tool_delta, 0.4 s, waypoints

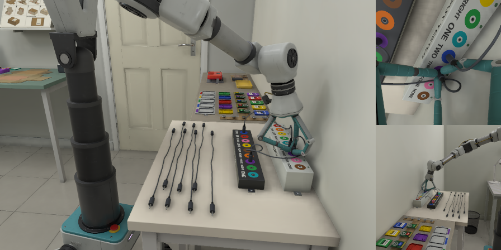R 305 378 676, 26 97 -2, 96 -26 -11, 9, tips 0 -8 163, 11 5 167, -11 5 167. Base. Camera 426, 0 38 93, 100 0 0

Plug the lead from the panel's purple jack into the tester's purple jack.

R500503488500500500534t500480503i519512500m486509500 B500500500
